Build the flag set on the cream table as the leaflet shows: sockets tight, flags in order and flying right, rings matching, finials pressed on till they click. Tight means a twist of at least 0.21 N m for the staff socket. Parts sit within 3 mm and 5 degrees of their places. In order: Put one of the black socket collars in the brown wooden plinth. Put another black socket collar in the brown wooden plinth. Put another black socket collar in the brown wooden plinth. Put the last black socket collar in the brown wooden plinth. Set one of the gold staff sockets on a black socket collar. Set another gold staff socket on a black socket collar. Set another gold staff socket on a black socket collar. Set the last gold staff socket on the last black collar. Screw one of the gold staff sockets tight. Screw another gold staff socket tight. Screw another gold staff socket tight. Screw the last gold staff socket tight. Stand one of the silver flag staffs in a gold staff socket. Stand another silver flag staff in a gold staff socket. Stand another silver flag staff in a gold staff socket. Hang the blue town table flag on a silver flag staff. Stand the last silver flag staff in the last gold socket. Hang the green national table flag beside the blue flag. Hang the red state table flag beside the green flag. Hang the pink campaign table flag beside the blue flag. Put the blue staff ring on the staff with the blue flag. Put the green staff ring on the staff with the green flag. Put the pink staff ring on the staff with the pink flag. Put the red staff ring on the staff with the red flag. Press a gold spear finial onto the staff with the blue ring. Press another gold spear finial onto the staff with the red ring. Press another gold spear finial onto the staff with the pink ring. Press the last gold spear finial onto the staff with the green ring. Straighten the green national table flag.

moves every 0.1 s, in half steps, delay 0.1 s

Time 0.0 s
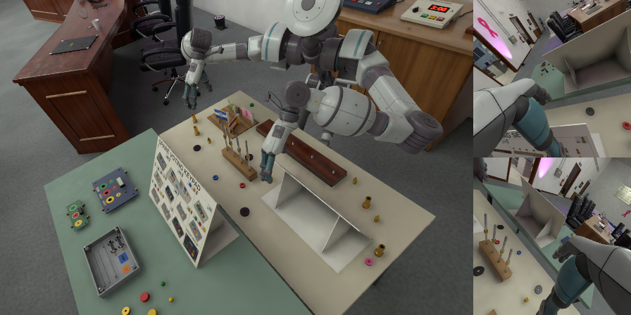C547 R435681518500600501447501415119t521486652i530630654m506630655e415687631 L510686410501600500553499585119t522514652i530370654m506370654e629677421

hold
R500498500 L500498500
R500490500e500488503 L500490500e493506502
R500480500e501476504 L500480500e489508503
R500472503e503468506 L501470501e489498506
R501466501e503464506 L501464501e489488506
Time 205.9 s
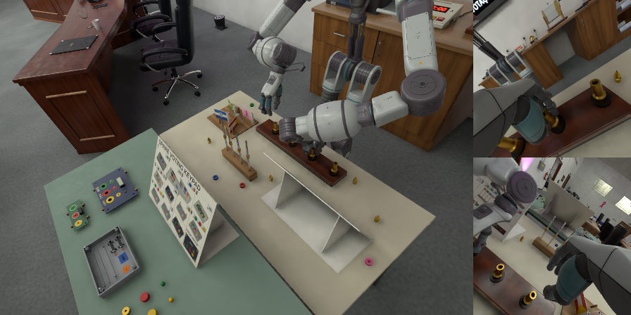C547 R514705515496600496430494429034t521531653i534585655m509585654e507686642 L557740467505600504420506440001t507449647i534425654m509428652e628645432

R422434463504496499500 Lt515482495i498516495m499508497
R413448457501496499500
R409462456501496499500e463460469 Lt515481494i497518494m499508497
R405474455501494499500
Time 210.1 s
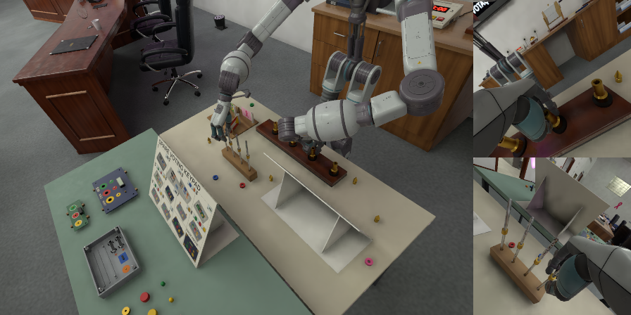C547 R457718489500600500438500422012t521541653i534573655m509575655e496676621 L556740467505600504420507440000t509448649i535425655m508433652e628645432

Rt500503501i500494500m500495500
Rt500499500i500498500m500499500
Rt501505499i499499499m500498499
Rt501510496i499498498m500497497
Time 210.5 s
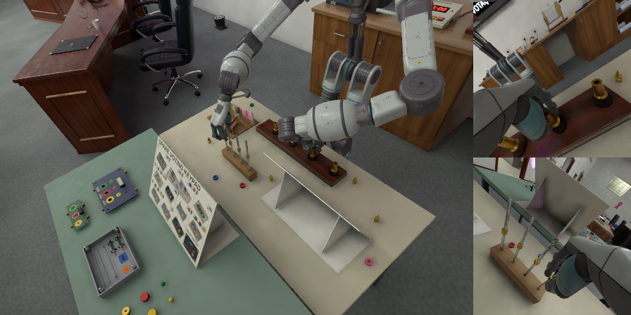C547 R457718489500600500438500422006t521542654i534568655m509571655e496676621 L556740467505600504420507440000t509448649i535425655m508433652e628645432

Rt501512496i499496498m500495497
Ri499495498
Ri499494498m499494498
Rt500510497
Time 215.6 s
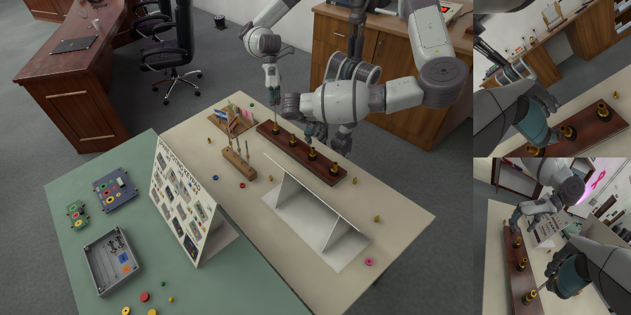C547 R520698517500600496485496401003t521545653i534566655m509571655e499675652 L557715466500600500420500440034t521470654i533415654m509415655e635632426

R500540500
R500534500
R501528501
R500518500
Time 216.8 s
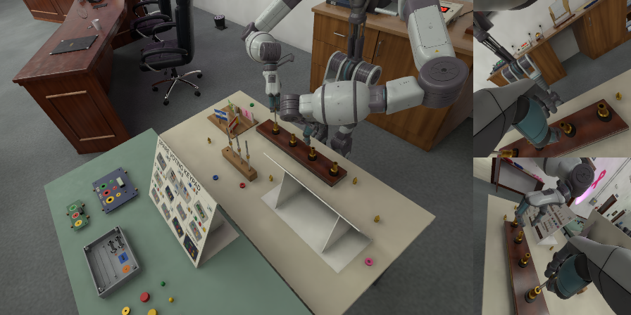C547 R520706517500600496485496401002t520545652i534566654m508571654e502678654 L554714464500600500427500432033t522469654i533416654m509416655e634632426

Rt501510497i499498499m500493497 L459482474500464500500
L457480472501460501500
L459480474501460501500e497490497
R503504500 L457480475500462500500
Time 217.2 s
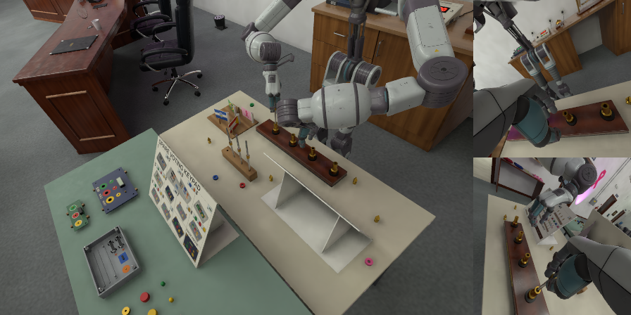C547 R520707517500600496485496401002t521545653i534566654m509570654e502678654 L545710459500600500448500414033t522469654i533416654m509416655e633632426

L457480478500462500500
L457482478501460501500
L457480478500460503500
L459480479499460501500
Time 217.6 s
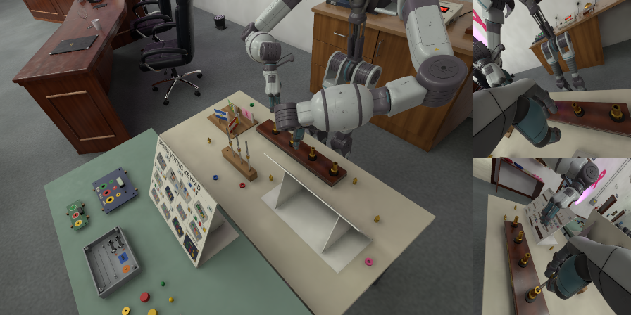C547 R520707517500600496485496401002t521545653i534566654m509570654e502678654 L536705454501600500475500403033t522469654i533416654m509416655e632631426

L457480481499462501500
L457480481501462501500e500490497
L457480484501462501500
L459480485500460503500
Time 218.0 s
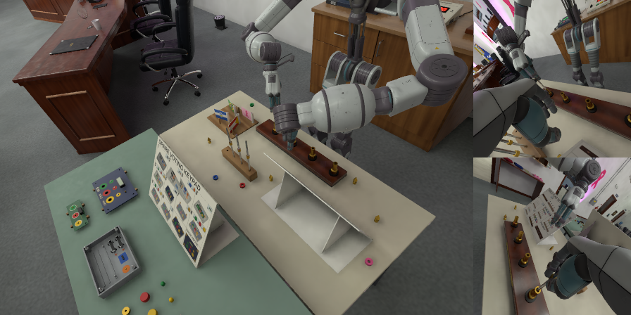C547 R520707517500600496485496401002t521545653i534566654m509570654e502678654 L527701450501600500503500400033t522469654i533416654m509416655e631630426

L459480488500460503500
L460480489499460501500
L457480492499462501500
L456480494500462503500
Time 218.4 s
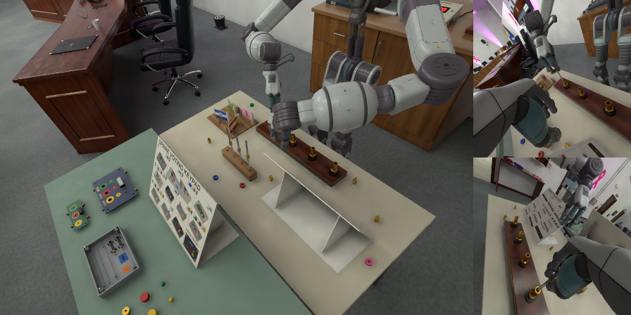C547 R520707517500600496485496401002t521545653i534566654m509570654e502678654 L518697448501600500532499405033t522469654i533416654m509416655e631629426

L456480496501462501500e500488497
L459480499501460501500e500484497
L459480502499460501500
L458480503499460501500
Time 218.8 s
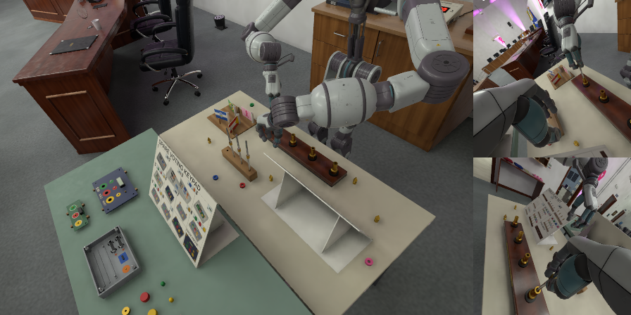C547 R520706517500600496485496401002t521545653i534566654m509570654e502678654 L509693447501600501558500418033t522469654i533416654m509416655e630627425

L458480509500462503500
L456480513500462503500
L456480516499462501500
L456480522499462501500
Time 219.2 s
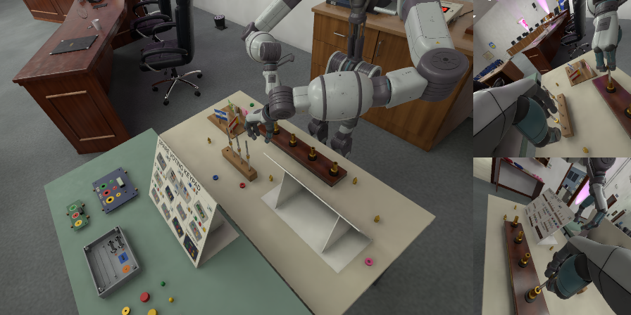C547 R520707517500600496485496401002t521545653i534566654m509570654e502678654 L499689449501600501579500438033t522469654i533416654m509416655e629624425

L458482526499460501500e486480497
L458484529500460503500e482478499
L457484530500462503500
L457484530499462501500
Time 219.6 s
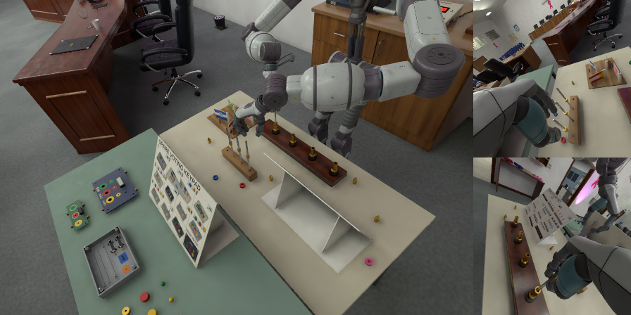C547 R520707517500600496485496401002t521545653i534566654m509570654e502678654 L490685454500600501593500463033t522469654i533416654m509416655e625621425

L458488529500462500500
L457494530500462500500
L457500528499462501500
L459510527499464501500
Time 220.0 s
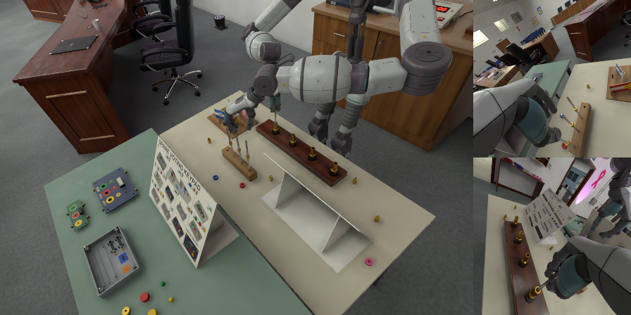C547 R520707517500600496485496401002t521545653i534566654m509570654e502678654 L481683460501600501600499491033t522469654i533416654m509416655e617619426

L466520523499468501500
L478528514497480500500
L490528507497490500500
L499518501
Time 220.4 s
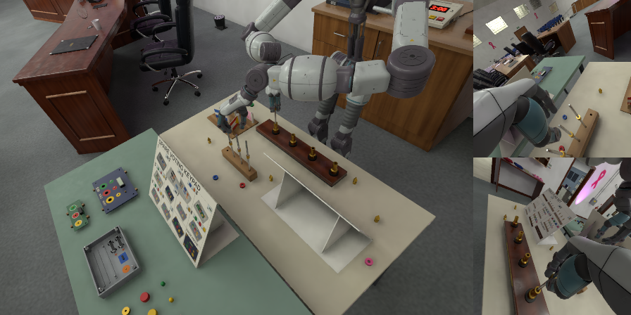C547 R520707517500600496485496401002t521545653i534566654m509570654e502678654 L474687464500600501599500510033t522469654i533416654m509416655e610622429

L500508500
hold
hold
Rt502510497m500494498 L500512500
L500526500e499506501
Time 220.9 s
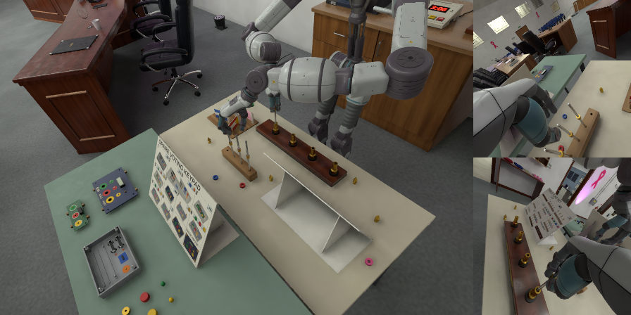C547 R520707517500600496485496401002t521545653i534566654m509570654e502678654 L474688464500600500599500511033t522469654i533416654m509416655e609623430

L500548500e497516503
L500564500t500497500i500501500m500502500e496528507
L501580501t500494500i500504500m500505500e497538511
L500580500i500504500e496538513
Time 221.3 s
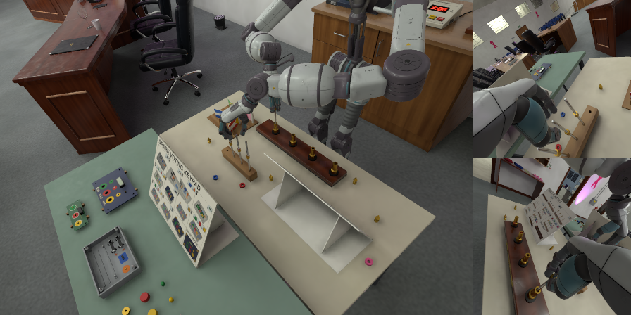C547 R520707517500600496485496401002t521545653i534566654m509571654e502678654 L474697464500600500599500511032t522468654i533416654m509416655e609627431

L499578499t500498499i501500500m500501499e496536513
L500576500t500495499i500502500m500503499e496536513
L500558500t499500500m501500500
L500536500t500501500
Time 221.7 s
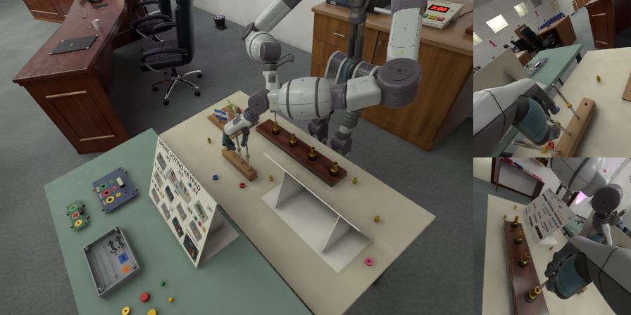C547 R520707517500600496485496401003t521545653i534566654m509571655e502678654 L474714465500600500599500511023t522463653i534419654m509421654e608634434

L501516499m500499500
hold
L500500500
Lt500499500i500501500m500501500
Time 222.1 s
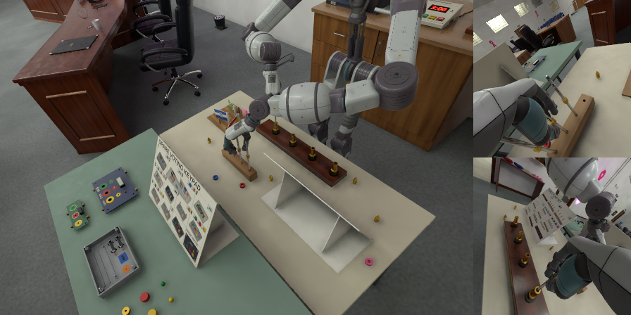C547 R520706517500600496485496401003t521545653i534566654m509571655e502678654 L474719465500600500599500511022t522463653i533421654m509421654e608637435

Lt500496500i500504500m500504500
Li500504500
Lt500496500i500505500m500504500
Lt500497500i500505500m500504500
Lt500497500i500505500m500504500
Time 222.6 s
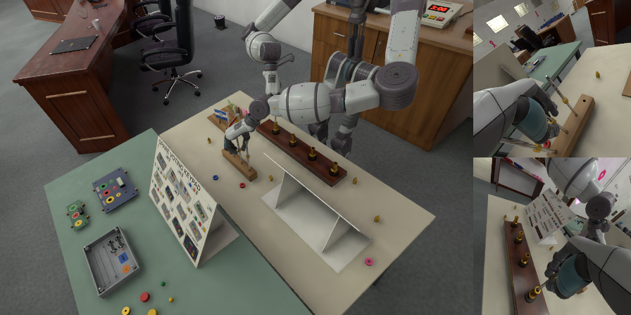C547 R520707517500600496485496401003t521545653i534566654m509571655e502678654 L474719465500600500599500511014t522460653i533425655m509425654e607637435

Lt500497500i500505500m500504500
Lt499496500i500505500m500504500
Lt499501500i500505500m500499500
Lt500498499i500501499m500501499
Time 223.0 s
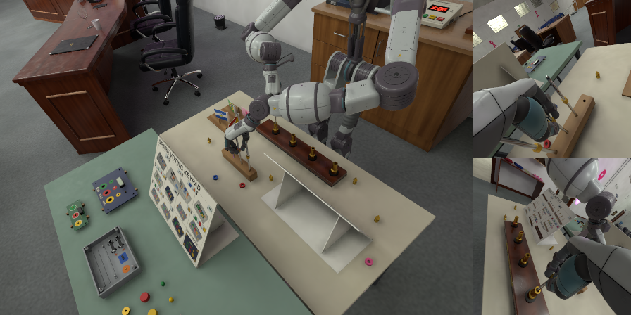C547 R520707517500600496485496401003t521545653i534566654m509571655e502678654 L474719465500600500599500511007t522457653i534431655m509429655e607637435

Lt501493498i499502499m500503499
Lt502489497i499502498m500505498
Lt501492498i499502499m500504499
Rm499493497 Li499503499m499504498
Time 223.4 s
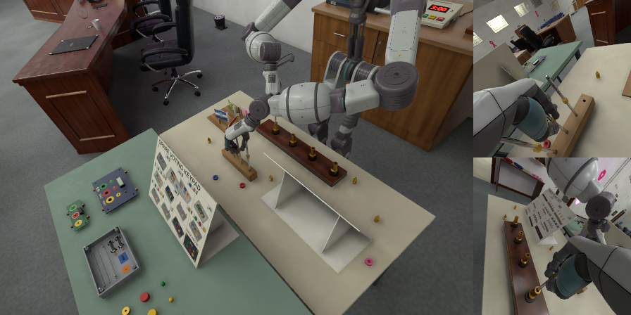C547 R520707517500600496485496401003t521545653i534566654m509571655e502678654 L474719465500600500599500511005t522456653i533432654m509429654e607637435

Lt500493498i499504499m499505498
hold
Lt500492498
hold
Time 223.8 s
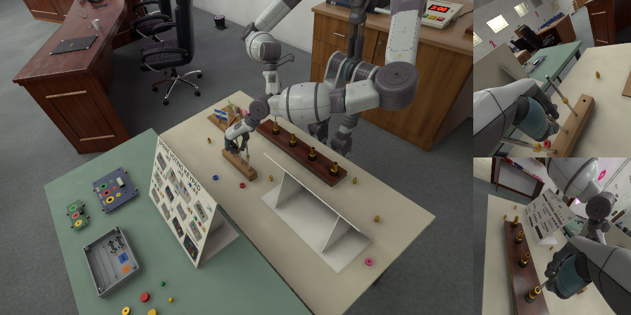C547 R520707517500600496485496401002t521545653i534566654m508570654e502678654 L474719465500600500599500511004t522456653i533432654m509430654e607637435

hold
L499500499t500491497
hold
hold
Lm500505498
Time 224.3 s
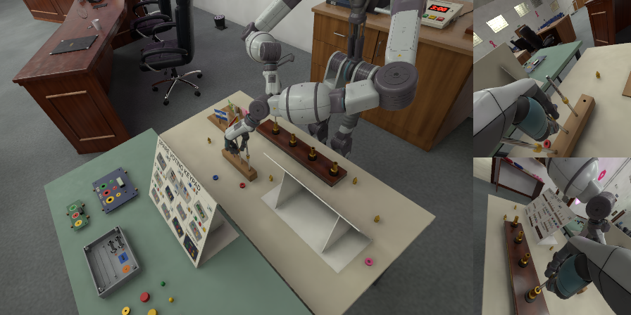C547 R520707517500600496485496401002t521545653i534566654m508570654e502678654 L474719464500600500599500511004t522455653i533432655m509430654e607637435

Li499504499
Lt500491497
Rt500505499i500499500m500497499 L501492499i499505498
Rt500501500i500499500m500499500 L501480499t500490497m500506497
Rt500499500i500501500m500501500 L499454499
L500428500e503462486
Rt500500499i500502500m500501500 L507406501e510450481
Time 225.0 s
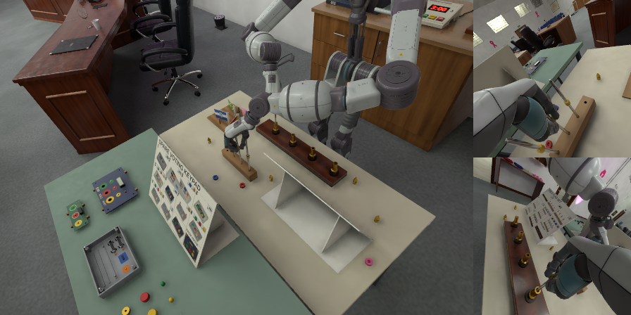C547 R520707517500600496485496401004t521544653i534566655m508571655e502678654 L474714464500600500599500511003t522455653i533433654m509430654e608635434

Rt500499500i500502500m500501500 L520396500e521448478
R501494501t500495500i500506500m500505500 L540400499500504500500e538450475
R503480500t500490500i500512500m500510500 L562412499501506499500e556454471
R501456499i500511500m501509500 L583432497501508499500e576462471
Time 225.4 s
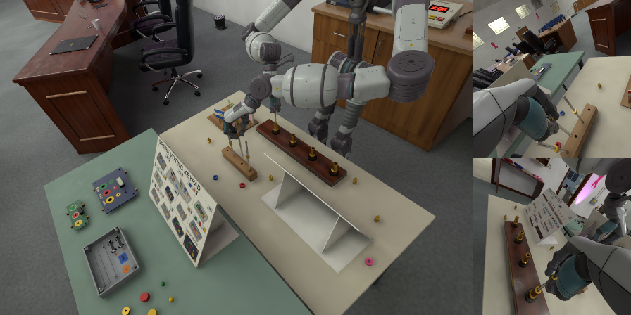C547 R520707517500600496485496401010t521542653i534570654m508574655e502678654 L478693464499600500599501510003t522455653i533433654m509430654e613625429

R501428499t500496500m501505500 L599454496501510499500e590470473
R499408499m500501500 L607474496501510499500e600478477
R500402500m500499500 L613490496500510497500e606482483
R499418499 L615504497500510497500e607488487
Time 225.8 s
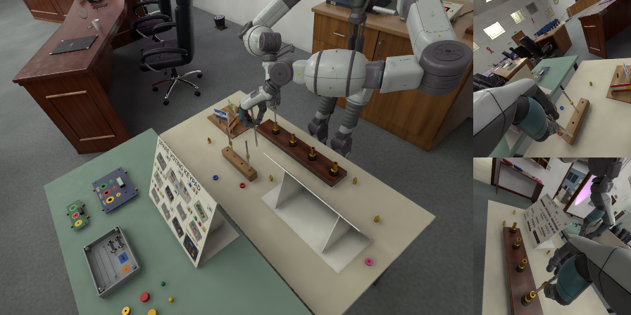C547 R520693517500600496485496401027t521534653i534581654m509582655e497674651 L497682464499600499600501504003t522455653i533433654m509430654e631618423

R494436497 L613508496501510499500e610488493
R480464486t500498500i500503500m500503500 L613518498503510497500e610490498
R457476467 L612516497503510497500e610486504
R434488450503500500500i500503500 L610518496501512499500e610482510
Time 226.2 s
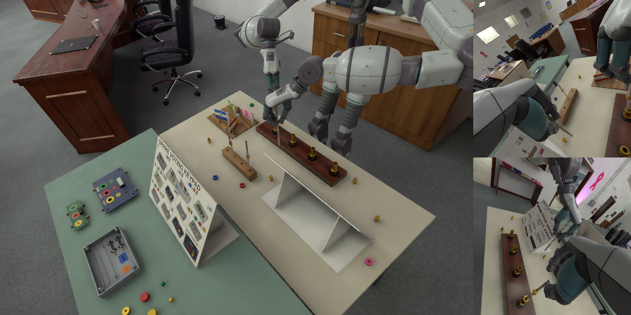C547 R519679516500600496485496401027t521534653i534581654m509582655e492669645 L521683463499600499600501497003t522455653i533433654m509430654e655615422

R419498440 L612526494501512499500
R411504433503500500500 L607528496501510499500
R411508433 L600530497501508499500
R411508433 L578530497501506499500
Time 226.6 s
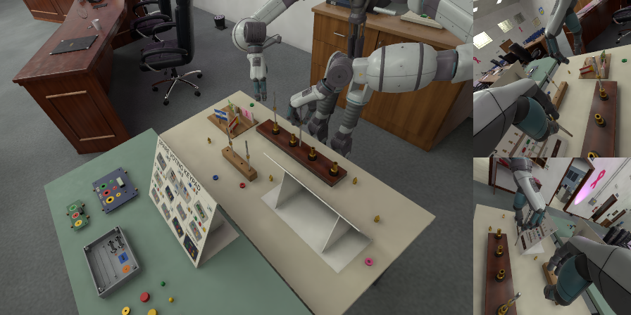C547 R503678504501600498485498401032t521532653i534584654m509584655e488666635 L544687463499600499599501489003t522455653i533433654m509430654e678612425

R410510435500500503500 L548528499501504499500
R410514435 L523522500
R409518433501500501500 L506510497500502497500
R411522436 Li500503499
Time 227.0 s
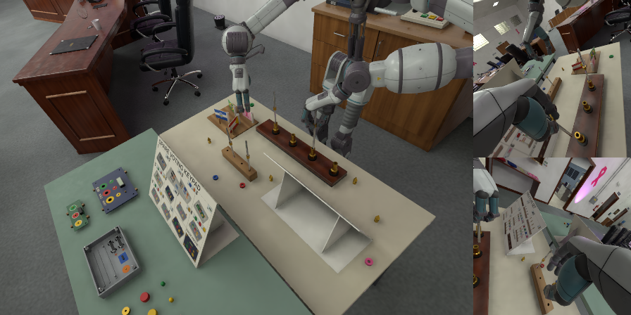C547 R484680490501600499486499401032t521532653i534584654m509584655e486663623 L556692463499600500599501486003t522455653i533433654m509430654e689610428

R420524442 L499500499501500499500
R440526456500502503500
R463526472
R481520488
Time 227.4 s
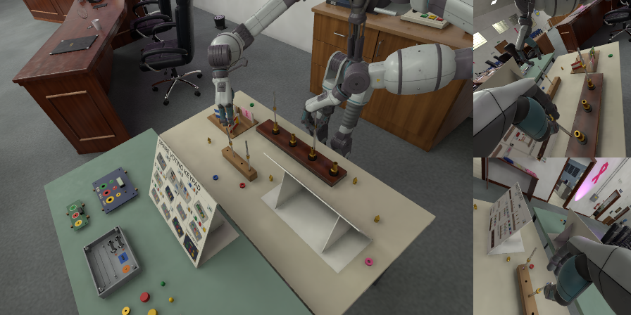C547 R467685478501600501486501401032t521532653i534584654m509584655e485660611 L556693462500600500599500485003t522455653i534433654m509430654e689610428

L500500503
hold
hold
hold
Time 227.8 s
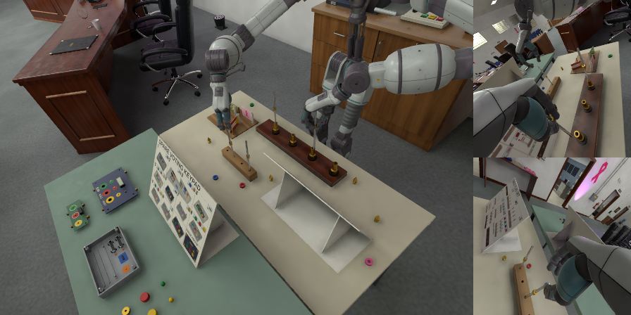C547 R465688476500600501485501401032t521532653i534584654m509584655e486661609 L556693463500600500599500485003t522455653i534433654m509430654e689611428

R497512500 L504504510500500503500
R493526502 L509510520499500504500
R494546503 L509516523499500504500
R497558503497500500500t500501500i500499500m500498500e510518513 L503516517
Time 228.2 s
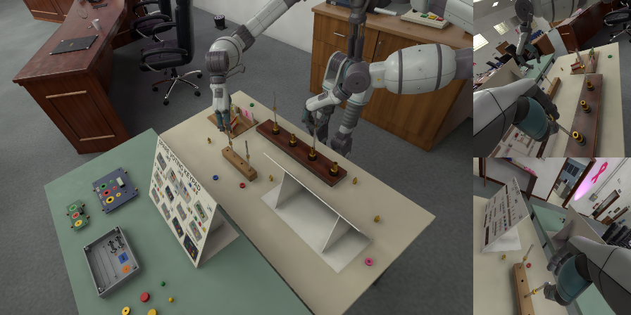C547 R464690476500600501485501401032t521532653i534584654m509584655e486661610 L557694464499600500599501485003t522455653i534433654m509430654e689611428

R499574501t500504500i500496500m500495500 L499514507
R497582500i500496500 L497512500
R499586499t501500500i499500500m500499500 L499512499
R500578500t501503499i500499499m500498499 L501508499
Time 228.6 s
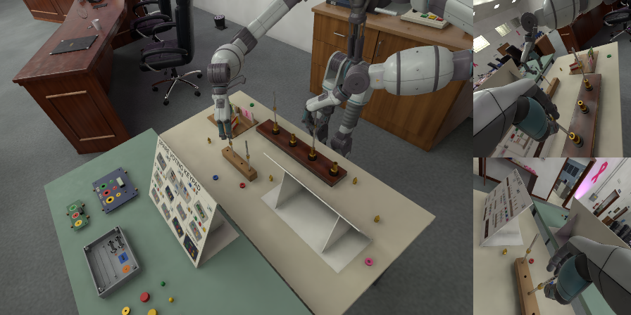C547 R464705477500600500485500401025t521535653i534581654m509580655e489666612 L557697467498600500599502485003t522455653i534433654m509430654e689612428

R500556500t500499500i500499500m500499500
R501538501i500501500 L501500501
R500516500t500503500i500499500m500498500
R501508501t501508498i499496499m500496498
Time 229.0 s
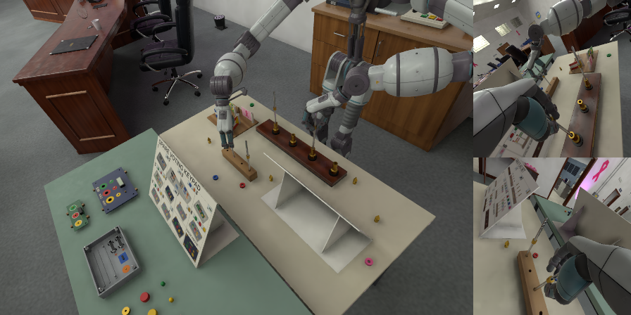C547 R464717477500600499485499401024t521535653i534581654m509579654e493671612 L557698466498600500599502485003t522455653i534433654m509430654e689612428

Rt501510498i499495499m500495498
Rt499497501i500501501m500500501
Rt499497502i501500501m500498502
Rt499499502i501498501m500497501 L500500500
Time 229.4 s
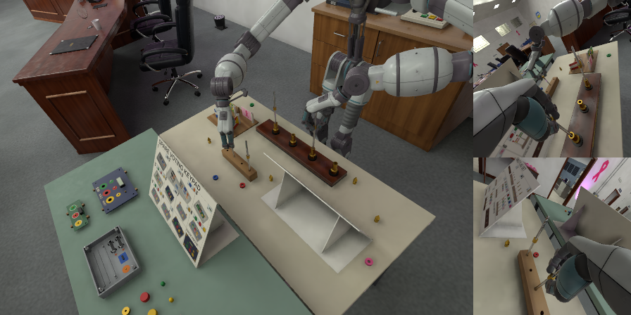C547 R464718477500600499485499401014t522542651i533578654m509575653e493671612 L557698466498600500599502485003t522455653i534433654m509430654e689612428

Rt500503501i500496500m500495500
Rt500505500i500495500m500495500
Rt500506500i500495500m500495500
Rt500505500i500495500m500495500
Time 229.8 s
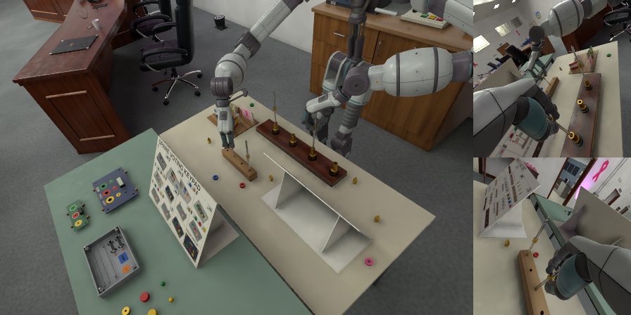C547 R464718477500600499485499401011t522542654i534575655m509571655e493671612 L557698466498600500599502485003t522455653i534433654m509430654e689612428

Rt500501500i500499500m500498500
Rt500504498i499498499m500499499
Rt501509497i499496498m500497498
Rt501512496i499494498m500496497
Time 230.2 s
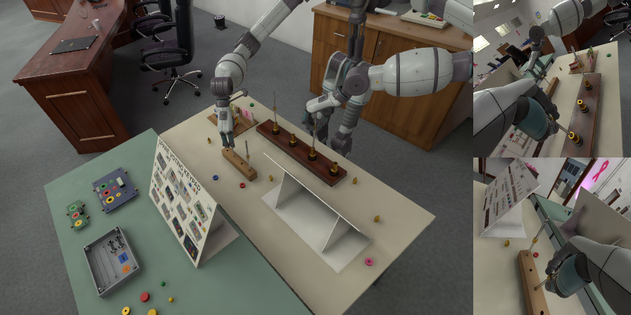C547 R464718477500600499485499401006t521544654i534573655m509567655e493671612 L557698466498600500599502485003t522455653i534433654m509430654e689612428

hold
Ri499493498
hold
Rm499497500
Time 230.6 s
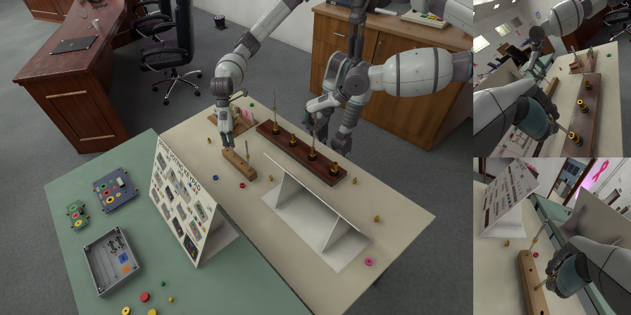C547 R464718477500600499485499401002t521546653i534573655m509566653e493671612 L557698466498600500599502485003t522455653i534433654m509430654e689612428

hold
hold
L500512500
L500524500
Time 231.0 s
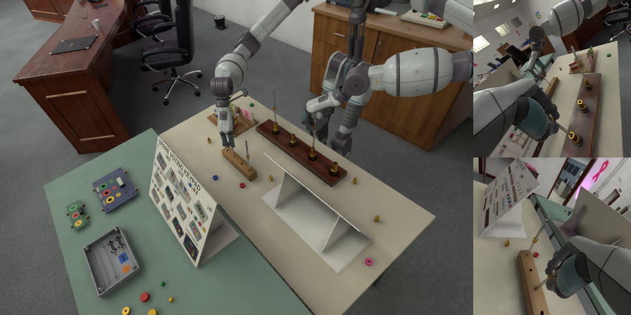C547 R464718477500600499485499401001t521547652i534572655m508564653e493671612 L557698466498600500599502485003t522455653i534433654m509430654e689612428

Rt502510497i498492497 L500536500
L500540500
L500536500
L499522499
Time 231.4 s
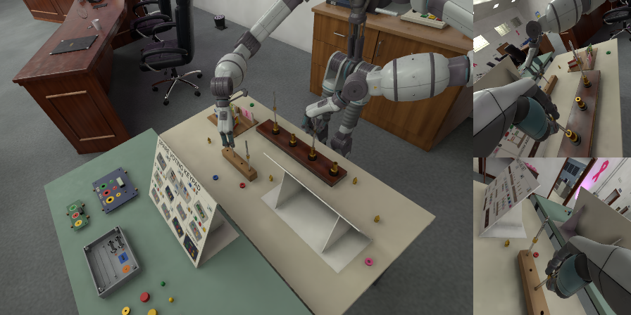C547 R464718477500600499485499401001t521547652i534572654m508564653e493671612 L557705467498600500599502485003t522455653i534433654m509430654e687615428

L500510500
hold
hold
hold
